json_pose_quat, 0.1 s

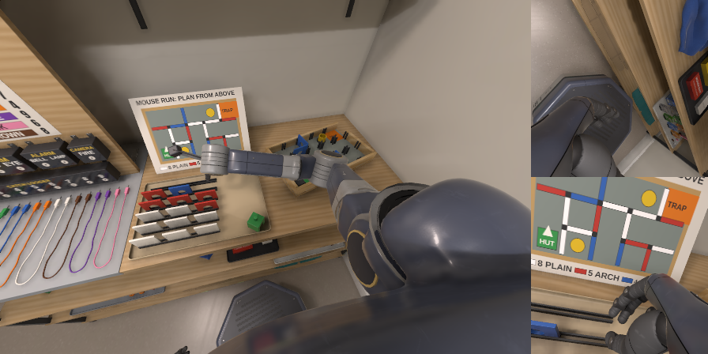R 547 -15 966, 14 34 -93, 89 -45 -3, 17, tips 15 31 125, 24 63 126, 7 62 125, -10 40 66, -22 39 59. L 98 251 686, 6 -99 -14, -40 -15 90, 96, tips 15 12 123, 21 -106 124, 4 -106 125, -13 -107 122, -28 -104 102. Base. Head -25 52. Camera 100 -31 1466, 55 -26 -79, -42 -91 0
{"right": {"position": [0.547, -0.015, 0.966], "rotation": [0.109, -0.839, -0.512, -0.148], "gripper": 0.017, "thumb": [0.015, 0.031, 0.125], "index": [0.024, 0.063, 0.126], "middle": [0.007, 0.062, 0.125], "ring": [-0.010, 0.040, 0.066], "little": [-0.022, 0.039, 0.059]}, "left": {"position": [0.098, 0.251, 0.686], "rotation": [0.637, 0.743, -0.134, 0.158], "gripper": 0.096, "thumb": [0.015, 0.012, 0.123], "index": [0.021, -0.106, 0.124], "middle": [0.004, -0.106, 0.125], "ring": [-0.013, -0.107, 0.122], "little": [-0.028, -0.104, 0.102]}, "base": [0.000, 0.000, 0.000], "head": [-0.435, 0.913]}

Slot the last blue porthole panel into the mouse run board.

{"right": {"position": [0.561, 0.048, 0.964], "rotation": [0.121, -0.800, -0.565, -0.159], "index": [0.024, 0.062, 0.126], "little": [-0.021, 0.039, 0.059]}}
